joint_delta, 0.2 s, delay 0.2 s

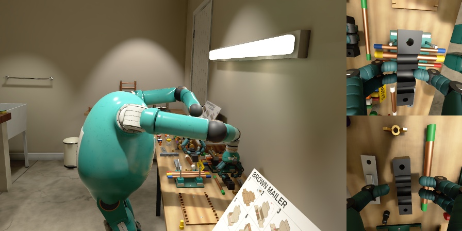R joints 85 45 -82 81 88 -76 -117, 521 -149 46, -1 0 -100, -99 16 1, 46, tips 0 -33 129, 12 31 131, -12 31 130. L joints 107 26 -83 102 -83 79 -91, 347 -72 155, 0 0 -100, -99 13 0, 24, tips 0 23 130, 12 -18 130, -12 -18 130. Torso joints 477. Base. Camera -97 -1307 607, 25 95 -19, 97 -25 3

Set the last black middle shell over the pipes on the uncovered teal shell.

R500500500501500500501500t500500500i500500500m500500500 L490483489496482489509485t500490494i500506498m500507497 B500500500
